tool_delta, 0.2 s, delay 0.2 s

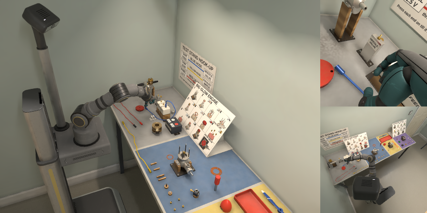R -55 1024 1502, -16 97 17, 70 -1 71, 15, tips 14 20 90, 14 59 91, 6 36 62. Base. Camera 1108, 1 57 82, 100 -2 0

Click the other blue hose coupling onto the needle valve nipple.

R504497505500513502501t500500500i500500500m500501499 B500500500
